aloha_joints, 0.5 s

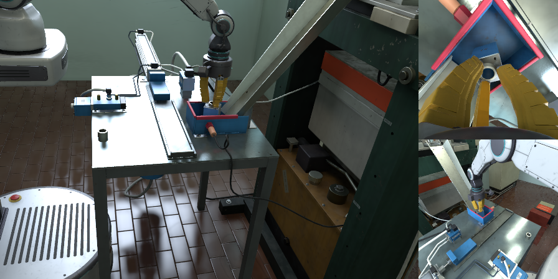R joints 11 69 60 51 -71, 606 -107 80, 0 0 -100, -87 50 0, 23. Torso joints 509. Camera 267 -1125 564, 27 82 -50, 96 -26 10
[0.195, 1.209, 1.041, 0.889, -1.246, 0.23, 0.509]

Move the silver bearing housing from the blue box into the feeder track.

[0.194, 1.210, 1.045, 0.884, -1.245, 0.64, 0.509]
